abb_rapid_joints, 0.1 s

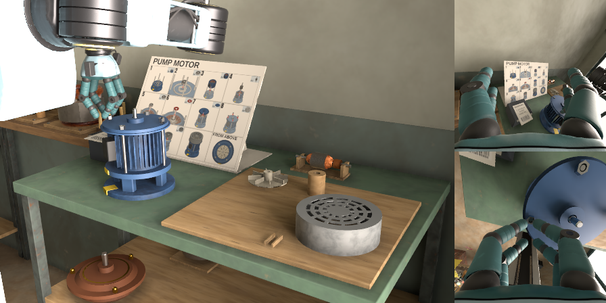R joints 80 5 -86 98 -99 94 -13, 361 75 195, 0 0 -100, 27 -96 0, 7, tips 18 -12 131, 19 12 131, -19 12 131, -19 -12 131. L joints -1 22 55 127 -81 85 -108, 412 367 404, 80 -60 -7, -55 -77 31, 112, tips 19 66 131, 19 -66 131, -19 -66 131, -19 66 131. Torso joints 772. Base. Camera -441 -784 472, 80 51 -32, 54 -84 -1
T_ROB_R: MoveAbsJ [80.3,4.9,-85.8,97.8,-99.4,94.5,-13.4], vmax, fine, tool0;
T_ROB_R: g_MoveTo 7.2;
T_ROB_R: Set_thumb [18.4,-11.6,131.1];
T_ROB_R: Set_index [18.6,11.7,131.0];
T_ROB_R: Set_middle [-18.6,11.8,131.3];
T_ROB_R: Set_ring [-18.6,-11.7,131.3];
T_ROB_L: MoveAbsJ [-1.1,21.8,55.2,127.2,-81.4,84.9,-107.9], vmax, fine, tool0;
T_ROB_L: g_MoveTo 111.7;
T_ROB_L: Set_thumb [18.6,66.1,131.0];
T_ROB_L: Set_index [18.6,-66.1,131.0];
T_ROB_L: Set_middle [-18.6,-66.1,131.0];
T_ROB_L: Set_ring [-18.6,66.2,131.0];
Set_torso [772.0];
Set_base [0.0,0.0,0.0];

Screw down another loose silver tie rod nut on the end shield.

T_ROB_R: MoveAbsJ [81.6,6.8,-86.8,98.6,-98.1,93.3,-49.9], vmax, fine, tool0;
T_ROB_R: g_MoveTo 6.9;
T_ROB_R: Set_thumb [18.3,-11.3,131.5];
T_ROB_R: Set_index [18.6,11.0,131.0];
T_ROB_R: Set_middle [-18.6,11.1,131.2];
T_ROB_R: Set_ring [-18.6,-11.0,131.3];
Set_base [-0.1,0.1,0.0];
